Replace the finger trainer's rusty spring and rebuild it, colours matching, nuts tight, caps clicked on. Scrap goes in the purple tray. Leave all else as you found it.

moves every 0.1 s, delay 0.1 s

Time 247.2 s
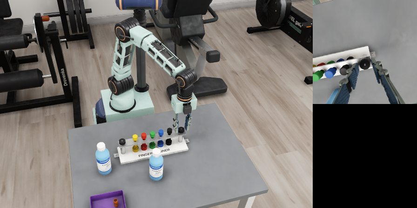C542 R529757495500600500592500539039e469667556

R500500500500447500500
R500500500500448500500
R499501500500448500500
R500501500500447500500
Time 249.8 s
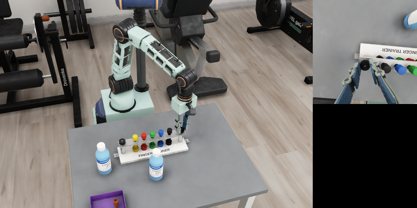C542 R529757495500600500419500442027e467667554

R499500499500541500500
R499500499500549500500
R499500499500552500500
R500500499500552500500
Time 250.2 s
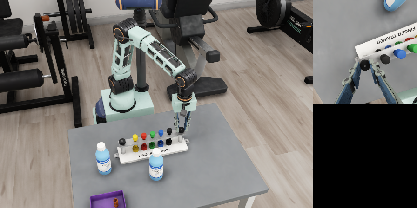C542 R529757495500600500400500494027e467667554

R500500499500553500500
R500500499500553500500
R500500499500552500500
R501500499500553500500
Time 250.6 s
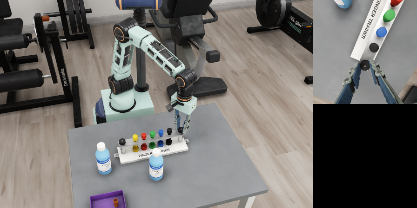C542 R529757495500600500425500566027e468667555

R501500499500553500500
R501500499500553500500
R501500499500553500500
R501500498500552500500
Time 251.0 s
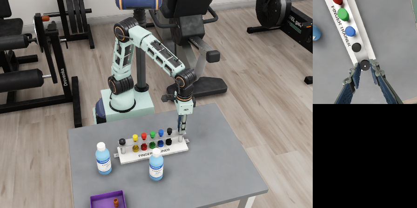C542 R529757495500600500494500600027e468667556

R501500498500553500500
R501500498500553500500
R501500498500553500500
R501500497500552500500
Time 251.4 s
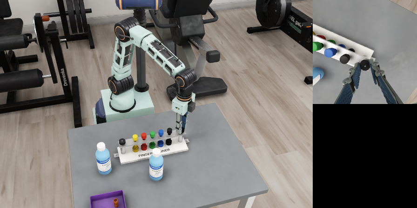C542 R529757496500600500566500575027e469667556

R501500497500552500500
R500500497499553500500
R500500497499553500500
R500500497499553500500
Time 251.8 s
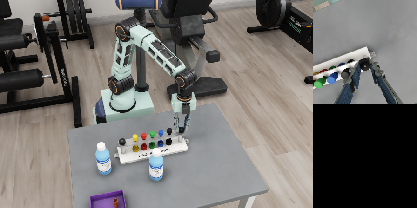C542 R529757496500600501600500507027e469667557

R500500497499553500500
R499500497499553501500
R499500497500553501500
R499500497500553501500
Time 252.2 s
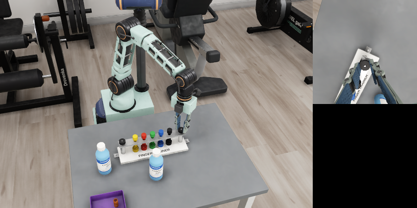C542 R529757496500600500576500435027e470667557

R499500497500553501500
R499500498500553501500
R499500498500553501500
R499500498500551500500
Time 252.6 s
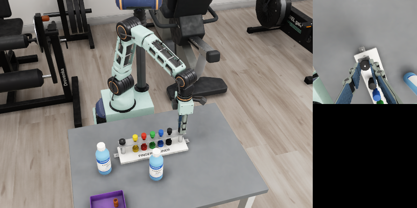C542 R529757495500600500508500400027e471667558

R500500500500491500500
hold
hold
hold
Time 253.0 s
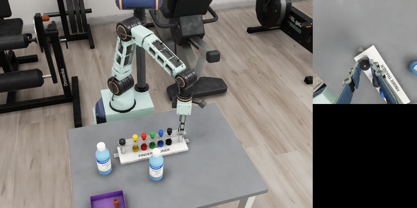C542 R529757495500600500495500400027e471667558

hold
R500500500500499500512
hold
hold
hold
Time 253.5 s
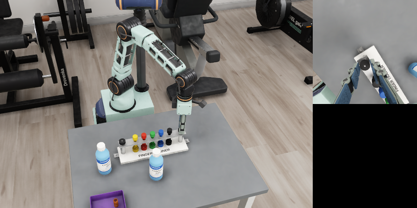C542 R529757495500600500496500400037e471667558

R500500500500497500500
R500500500500487500500
R500500499500475500500
R499500499500462500500
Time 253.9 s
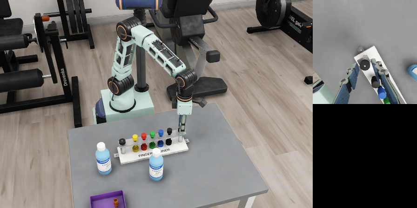C542 R529757495500600500504500400039e471667558

R499500499500453500500
R500500500500449499500
R500500500500449499500
R499500500500449500500
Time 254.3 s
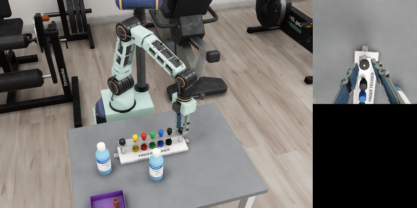C542 R529757495500600500563500423039e470667557

R499500499500450500500
R501500500500457500500
R500500500500467500478
R500500500500481500500
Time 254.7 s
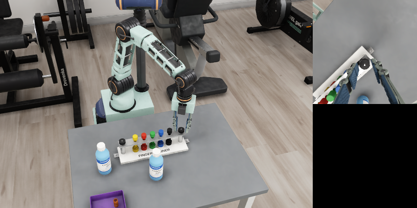C542 R529757495500600500598500483039e470667556

R500500500500495500500
R500500500500511500500
R500500500500522500500
R500500500500527500500
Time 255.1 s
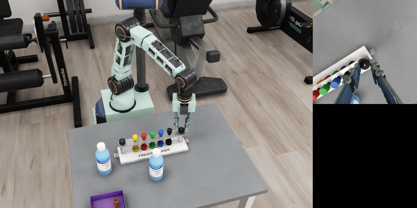C542 R529757495500600500600500493027e470667556

R500500500500527500500
R500500500500528500500
R500500500500528500500
R501500500500519500500
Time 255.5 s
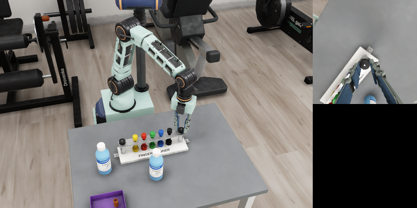C542 R529757495500600500590500457028e470667557

hold
hold
R501500500500511500500
R501500500500521500500
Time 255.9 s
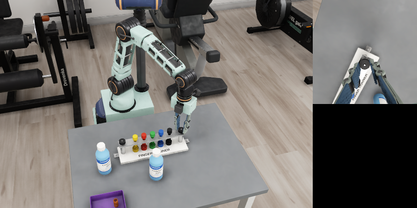C542 R529757495500600500583500444029e470667557

R501500500500524499500
R501500499499523499500
R501500499499515500500
hold
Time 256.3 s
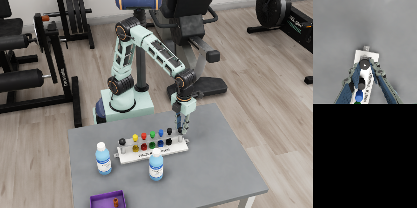C542 R529757495500600500561500421028e470667557

R501500499
hold
R501500499500501500500
R501500499500509500500
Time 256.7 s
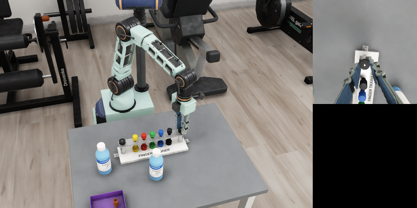C542 R529757495500600500557500418028e470667557

R501500499500518499500
R501500499500522499500
R501500499500522500500
R501500499500516500500
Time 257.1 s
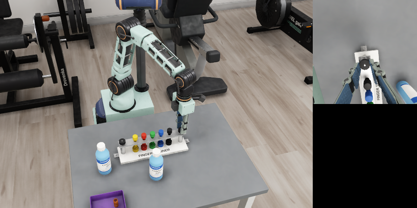C542 R529757495500600501536500407028e470667557

R501500498499508500500
R500500498
hold
R500500498499502500517
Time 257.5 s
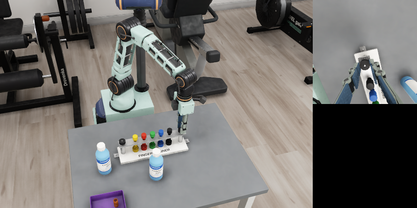C542 R529757495500600500527500404028e470667557

hold
hold
R500500500500500500500
hold
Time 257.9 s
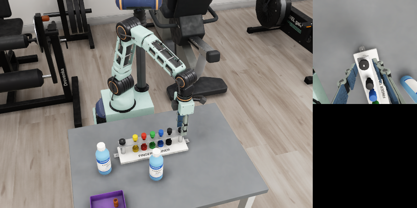C542 R529757495500600500526500403045e470667557

R500496500
R499490500500499500508
R499481500500498500500
R500472500500496500514
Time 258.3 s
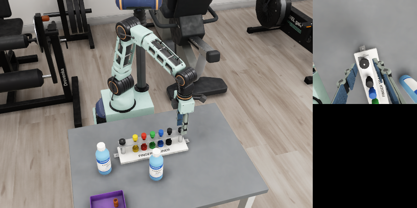C542 R529755495500600500527500404052e470667558

R500463500500495500500
R500459500500495500509
R500462500500495500500
R500469500500496500503
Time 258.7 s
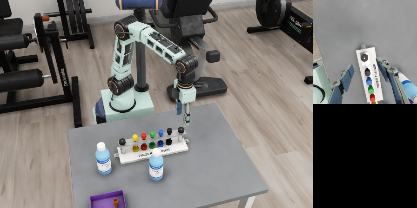C542 R529738495500600500534500406068e468666559

R500478500500497500500
R500487500
R500495500
hold
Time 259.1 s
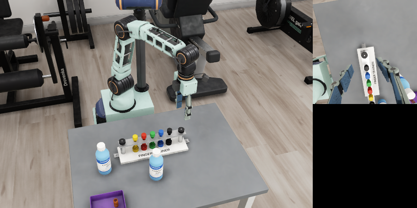C542 R529730495500600500537499407070e468666559

R500500500
hold
hold
hold
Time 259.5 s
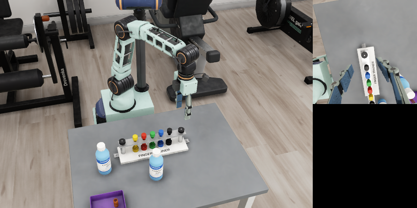C542 R529730495500600500537500407070e468666559

hold
hold
hold
hold
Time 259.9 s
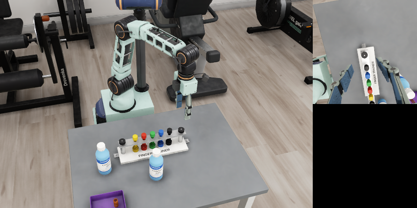C542 R529730495500600500537500407070e468666559

done
